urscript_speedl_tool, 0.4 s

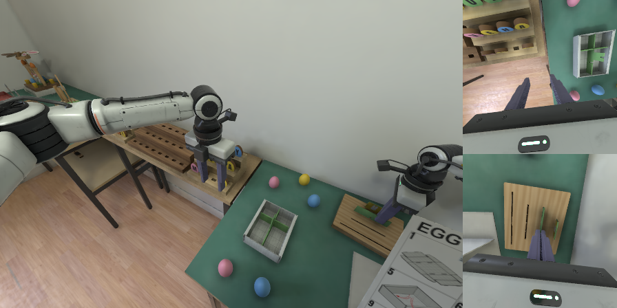R 482 526 301, 0 100 0, 64 0 77, 2. L -57 421 363, -1 100 0, 85 0 -53, 54. Base. Camera 569, 0 65 76, 100 0 0

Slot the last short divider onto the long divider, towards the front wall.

speedl(in_tool([0.000, 0.000, -0.097, 0.01, 0.01, 0.01]), a=5) # right
rq_move(255) # right
speedl(in_tool([0.000, 0.000, 0.000, 0.00, 0.00, 0.00]), a=5) # left
rq_move(147) # left
set_base([0.000, 0.000, 0.000])
